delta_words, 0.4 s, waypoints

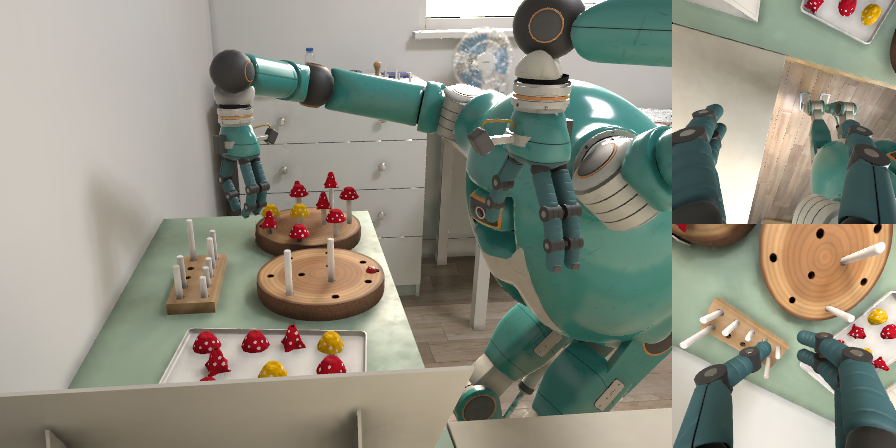R -174 350 977, 1 100 -5, 71 -4 -70, 28, tips 0 -23 145, 12 22 147, -12 22 146. L 221 265 631, 0 100 0, -27 0 96, 126, tips 0 75 145, 12 -74 147, -12 -74 147. Base. Camera 528, -1 37 93, 100 1 0

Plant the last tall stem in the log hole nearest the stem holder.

R left 127 down 37 away 99 tipaway 3 open 1t500500501i500501500m500500500 L right 0 B500500500
